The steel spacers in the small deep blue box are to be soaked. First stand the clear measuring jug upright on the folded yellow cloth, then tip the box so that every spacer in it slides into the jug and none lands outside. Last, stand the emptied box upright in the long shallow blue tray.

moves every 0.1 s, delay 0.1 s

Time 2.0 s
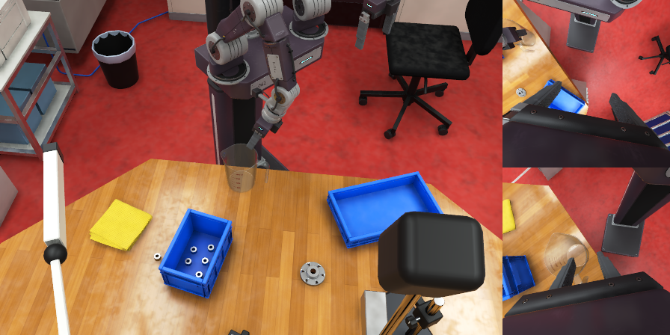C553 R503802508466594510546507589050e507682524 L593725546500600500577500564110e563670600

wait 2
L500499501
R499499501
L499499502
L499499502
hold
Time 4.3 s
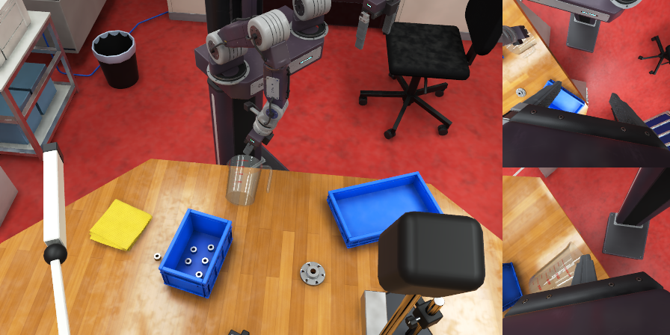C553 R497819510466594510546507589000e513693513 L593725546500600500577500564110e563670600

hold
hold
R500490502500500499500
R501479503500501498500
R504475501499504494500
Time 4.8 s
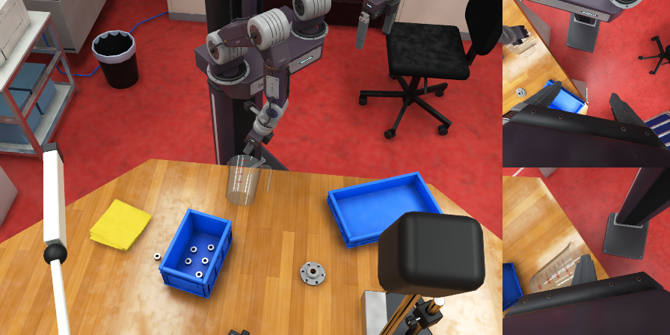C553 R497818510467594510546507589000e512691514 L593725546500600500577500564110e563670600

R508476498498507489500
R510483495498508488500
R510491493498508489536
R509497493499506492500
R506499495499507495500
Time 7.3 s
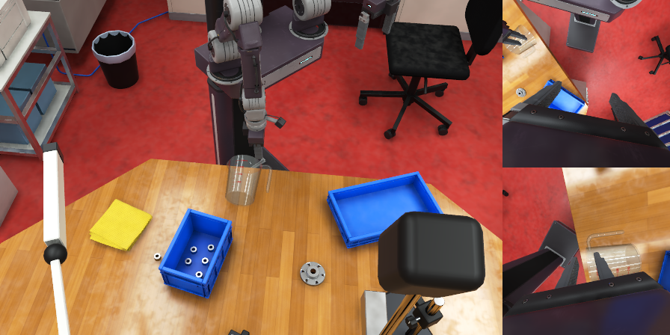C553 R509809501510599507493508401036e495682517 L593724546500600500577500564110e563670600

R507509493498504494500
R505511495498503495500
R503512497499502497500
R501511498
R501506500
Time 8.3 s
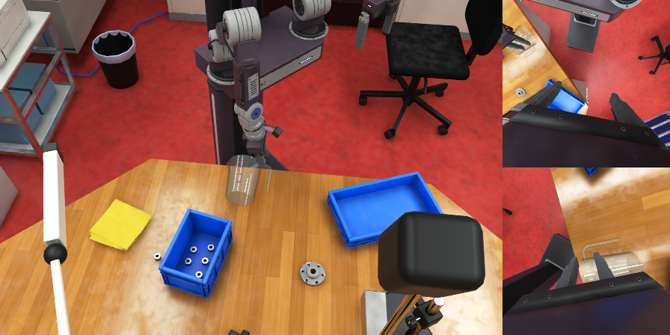C553 R512816498519598504488507401036e495688510 L593724546500600500577500564110e563670600

R503514506
R503513505500500499500
R503515504
R503518503
R503517502
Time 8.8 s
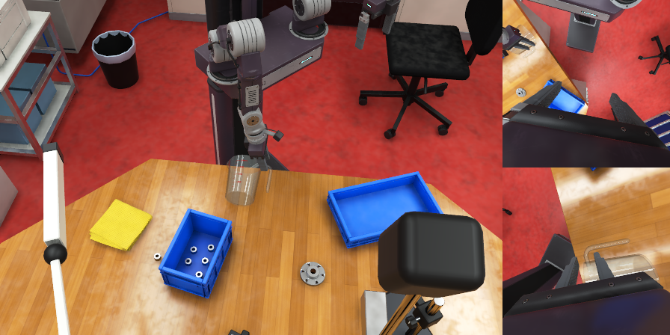C553 R514824500520598505488507401036e498694505 L593724546500600500577500564110e562670600

R503514501499500500464
R502509501
hold
R500500501
hold
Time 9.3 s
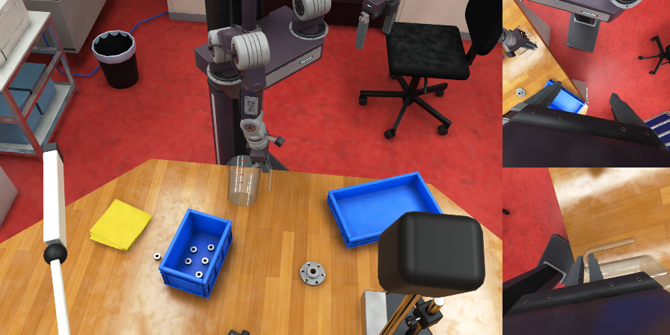C553 R515831500520598504488507401012e501700501 L593725546500600500577500564110e563670600

hold
hold
hold
R499492501500497499500
R498485501499493498500
R495479502498488497500
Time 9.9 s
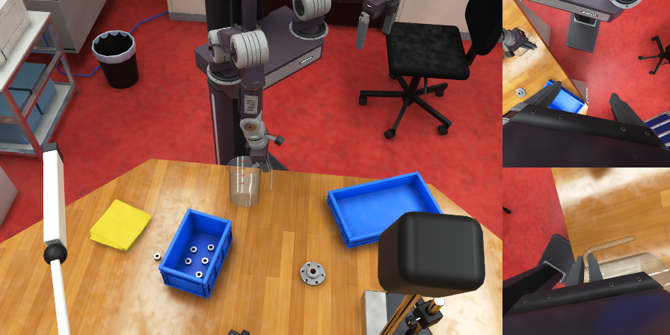C553 R515829500521598505491507401012e500699501 L593725546500600500577500564110e563670600

R493475504498485497500
R490476505498485497500
R487481505499485497500
R484486504500485497500
R482490504501485498500
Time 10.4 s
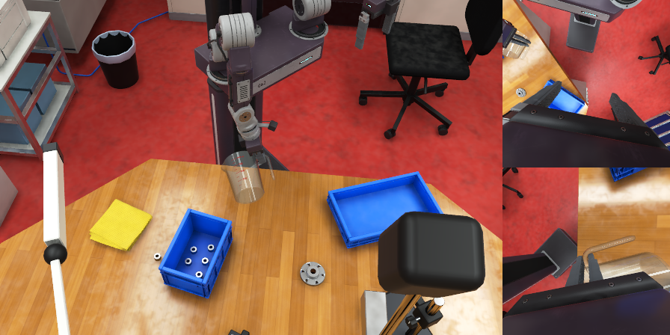C553 R510817502526596508518504402012e491690507 L593724546500600500577500564110e563670600

R480493504502485499500
R478495503503485499500
R474496503504485500500
R470496503505484502500
R465495503506483505500
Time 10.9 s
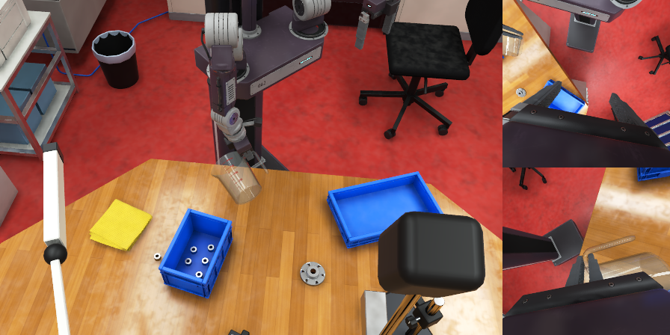C553 R496814503523594523547510412012e480689506 L593724546500600500577500564110e563670600

R462495502507483507500
R459493501507484509500
R458491500507484511500
R458490498506484512500
R458490497506485513500
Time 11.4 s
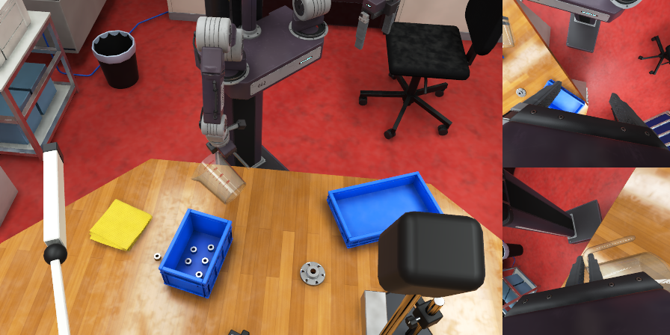C553 R477811502502592538565527429012e477691505 L593724546500600500577500564110e563670600

R459489496506486514500
R459489495506486514500
R460489495505486514500
R460489494505486515500
R461490493505487515500
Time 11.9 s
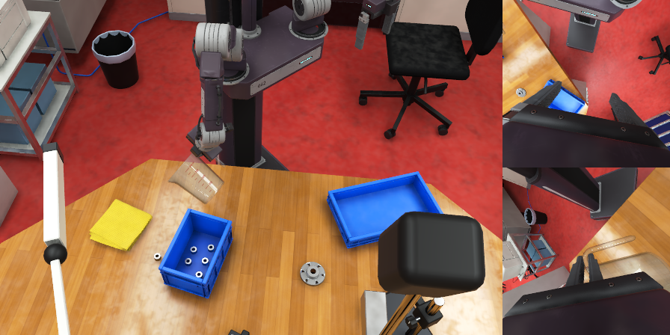C553 R454806499470584545570551450012e477694502 L593724546500600500577500564110e562670600

R462491492505487515500
R462491491505487515500
R463492489504487516500
R464493488503486516500
R465494486503486515500
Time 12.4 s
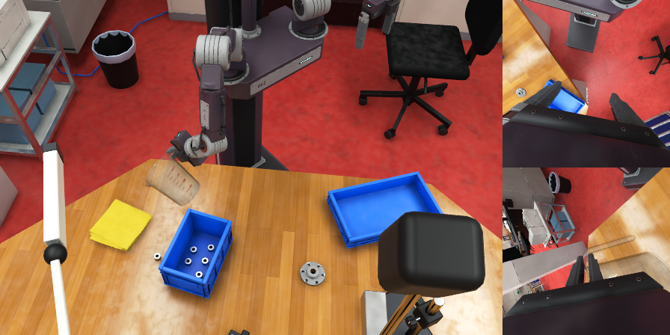C553 R433802493439568541561573471012e477700498 L593724546500600500577500564110e562670600

R466495484503486515500
R466495483502486515500
R467496481502486515500
R467497481502486514500
R468497480502486514500
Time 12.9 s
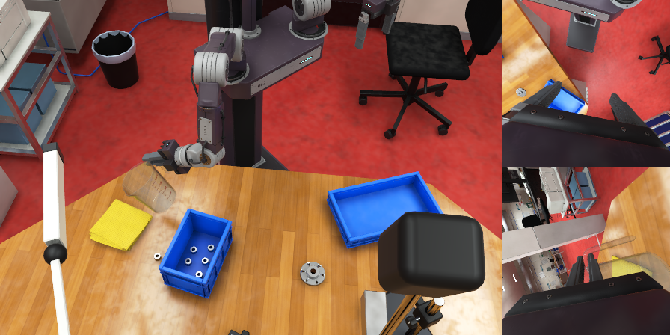C553 R414799483415545526543589487012e475709493 L593724546500600500577500564110e563670600

R468497480501486515500
R469497480501486515500
R469498481502485514500
R470499482502485514500
R473499484501486514500
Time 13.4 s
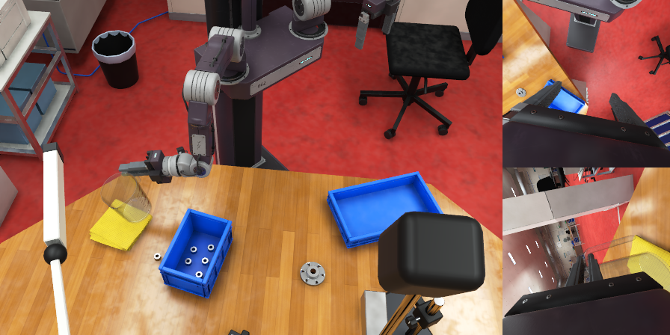C553 R396798471402520504520598497012e468723489 L593724546500600500577500564110e563670600

R478500487501488512500
R483501489501489510500
R488501493501492507500
R493501496500494505500
hold
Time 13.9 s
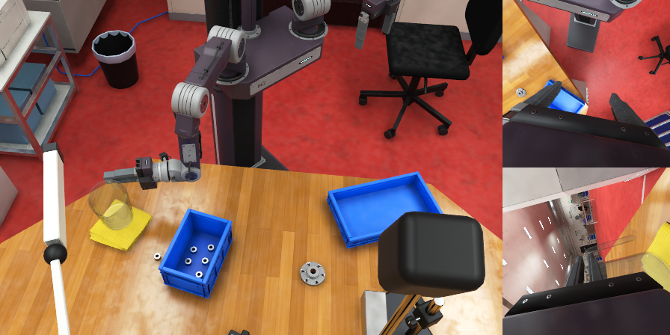C553 R386799464401502485502600500012e459735489 L593724546500600500577500564110e563670600

R500499501
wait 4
R501499502
hold
hold
R501498501
hold
R501498501499500500500
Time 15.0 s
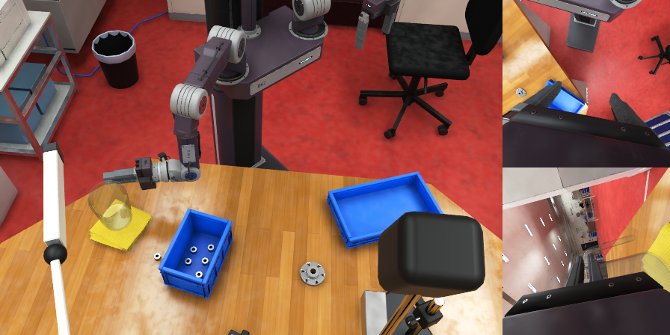C553 R385799464401500483500600500012e457737490 L593724546500600500577500564110e563670600

R500499502497500500500
R500499502494500499500
R500503502493500498500
R501507502493500498500
R501510502
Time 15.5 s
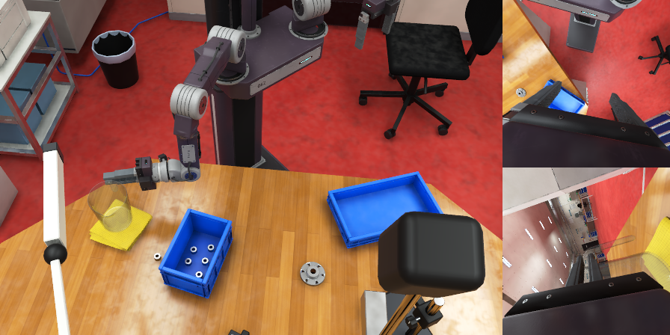C553 R385801465401501483503600491012e457738490 L593724546500600500577500564110e563670600

R501511502
R500511501
R500509501
hold
hold
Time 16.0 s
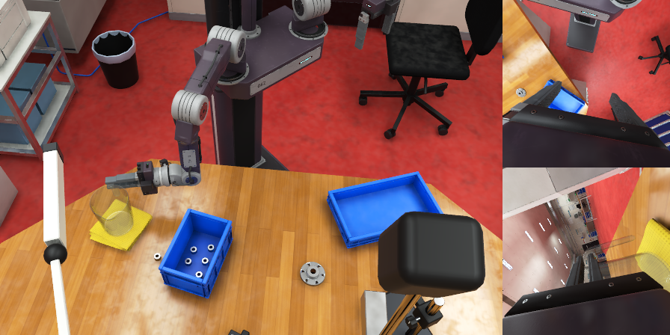C553 R385806465401501483503600491012e457743490 L593724546500600500577500564110e563670600

hold
R501499501499500500500
hold
R500500501
R500501501
R500502502
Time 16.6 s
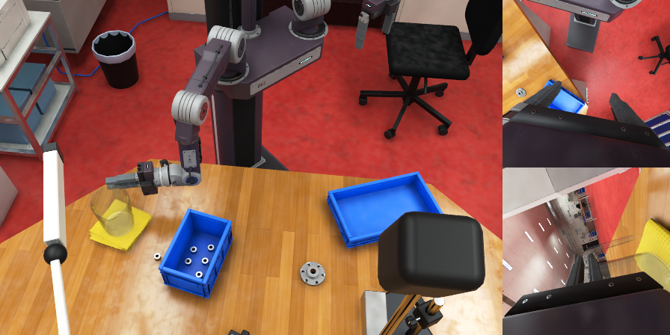C553 R385807465401501483503599490012e457744490 L593724546500600500577500564110e563670600

R501503501
R501498501
hold
R500498500
hold
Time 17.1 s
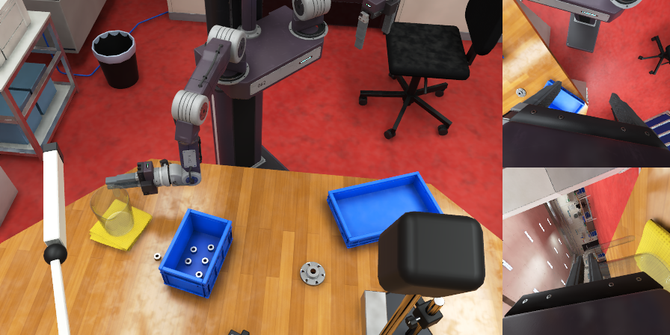C553 R385807465401501483503599490012e457744490 L593724546500600500577500564110e562670600

hold
hold
R501500501500500500519
hold
hold
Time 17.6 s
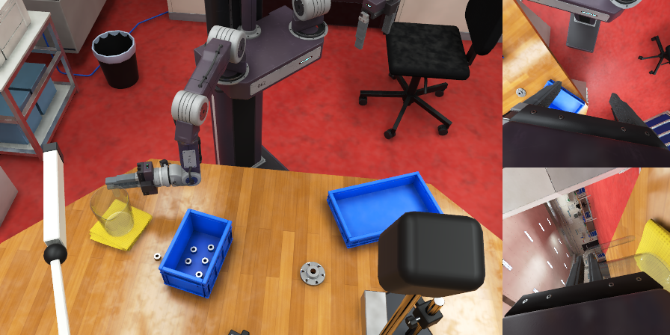C553 R385807465401501483503599490012e457744490 L593724546500600500577500564110e563670600

R502500501
R509499503
R518499504
R524498505
R522498504
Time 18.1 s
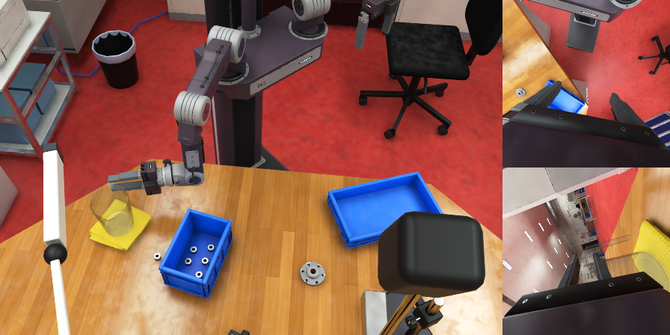C553 R389807465401502483503599490031e460744489 L593724546500600500577500564110e563670600

R496498501
R474497497499500499500
R491492499499500493500
R524485502498500486525
R545480504497500483500
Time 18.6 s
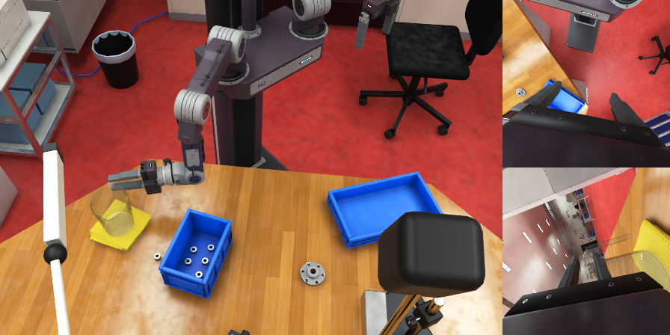C553 R389806465402505483507599490031e460740489 L593724546500600500577500564110e563670600

R551479504497500482500
R549483499496500482500
R544488492495500482500
R541493486495500482500
R540496482494499481500
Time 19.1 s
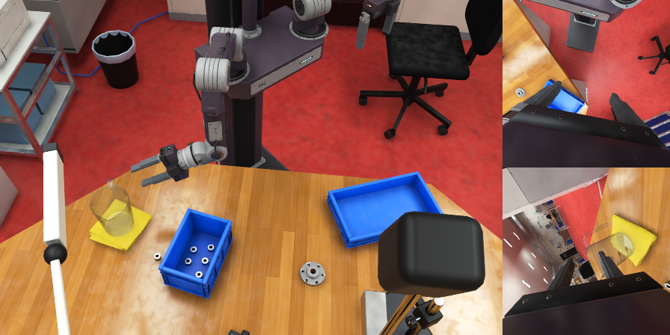C553 R414797465408535480538591484056e477711492 L594725546500600500577500564110e563670600

R539498479494499481500
R539500478494500482500
R540503478493500482500
R540505478493499482500
R540507476493499482500
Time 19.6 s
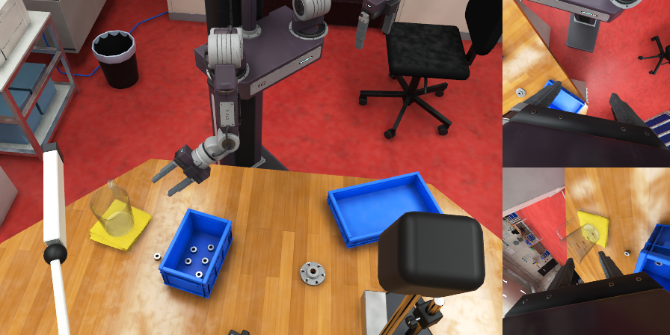C553 R435797454425561475566571476056e484698499 L593724546500600500577500564110e562670600

R539507475493499481500
R540507474493498481500
R540507474493498482500
R540508475493498482500
R540508475493498481500
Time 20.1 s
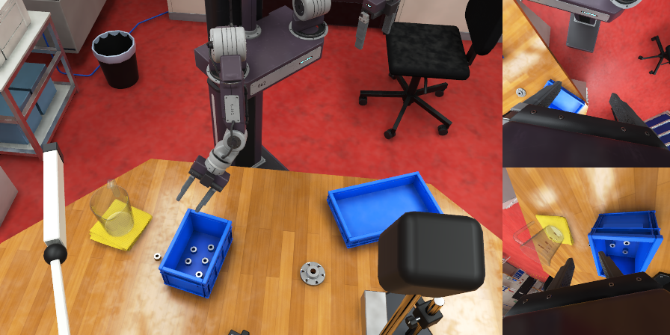C553 R456801441448578465585543470056e487696501 L593724546500600500577500564110e563670600

R539508476494499482500
R538508477494499482500
R534507479494498484500
R529505483495498487500
R522503488496499490500
